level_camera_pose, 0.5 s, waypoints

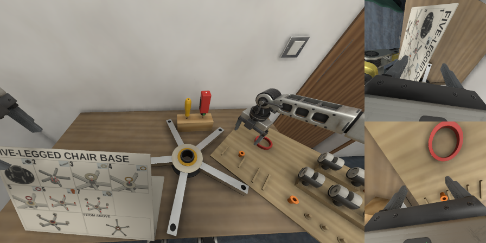R 307 465 360, 0 100 0, 57 0 -82, 98. L -359 226 149, 0 100 0, -12 0 99, 84. Base. Head 0 46. Camera 530, 0 72 69, 100 0 0
R577616340500600500557500418098 L410557287500600500488500599084 B500500500 E500500

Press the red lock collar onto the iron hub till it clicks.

R602619337500600500557500418098
